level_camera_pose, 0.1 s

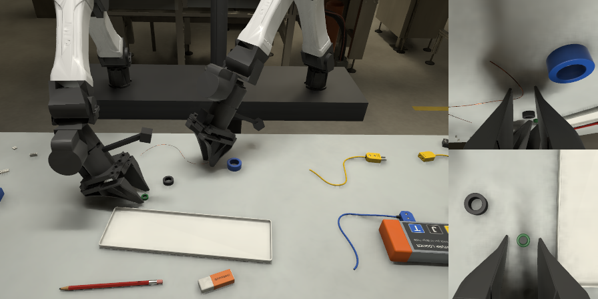R -166 559 565, 43 90 -8, -14 -2 -99, 36. L -20 559 686, -45 83 -33, 58 0 -81, 26. Camera 573, 1 61 79, 100 -2 0
R458640391543590492486498401036 L495640422455583467558500419026

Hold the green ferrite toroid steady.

hold
